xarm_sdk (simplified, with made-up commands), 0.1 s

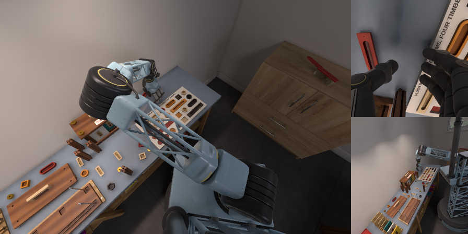R 622 463 860, 0 -1 -100, -40 -92 1, 44, tips 0 -34 176, 30 33 178, 0 33 179, -30 33 179. Base. Camera 5 213 1722, 48 7 -87, 14 -99 0
arm.set_servo_cartesian([622.4, 462.7, 860.4, 179.7, -0.4, -23.7])
arm.set_gripper_position(246)
arm.move_thumb(0.0, -34.2, 176.3)
arm.move_index(30.3, 32.7, 178.5)
arm.move_middle(0.0, 33.2, 178.6)
arm.move_ring(-30.3, 33.1, 178.7)
base.move(0.0, 0.0, 0.0)

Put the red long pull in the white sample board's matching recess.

arm.set_servo_cartesian([623.2, 527.9, 852.1, 180.1, -0.1, -17.7])
arm.set_gripper_position(248)
arm.move_thumb(0.0, -34.5, 176.2)
arm.move_index(30.3, 32.8, 178.4)
arm.move_middle(0.0, 33.3, 178.5)
arm.move_ring(-30.3, 33.2, 178.6)
base.move(-0.1, 0.0, 0.0)
